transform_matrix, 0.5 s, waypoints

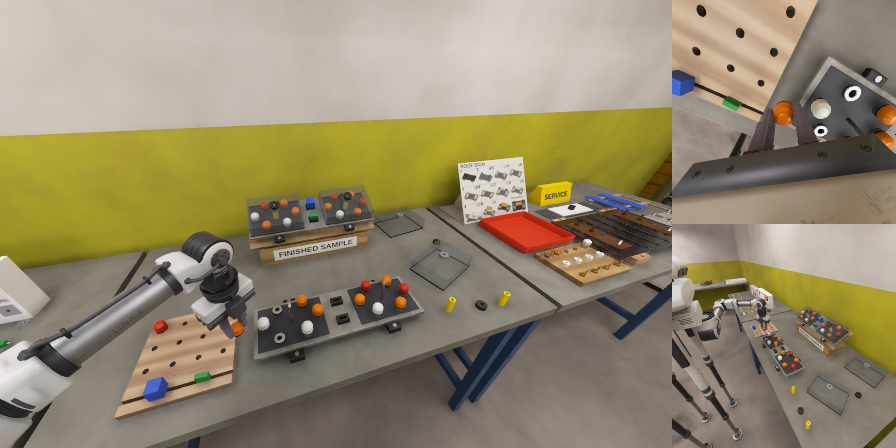R 627 106 94, 0 1 -100, 64 -76 -1, 26. Base. Camera 256 -26 577, 81 -25 -53, -29 -96 0
matrix: 0.764 0.645 0.003 0.627 0.645 -0.764 0.013 0.106 0.011 -0.008 -1.000 0.094; gripper: 0.026
base: 0.000 0.000 0.000

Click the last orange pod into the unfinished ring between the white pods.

matrix: 0.765 0.645 0.002 0.602 0.645 -0.765 0.009 0.017 0.007 -0.006 -1.000 0.095; gripper: 0.016
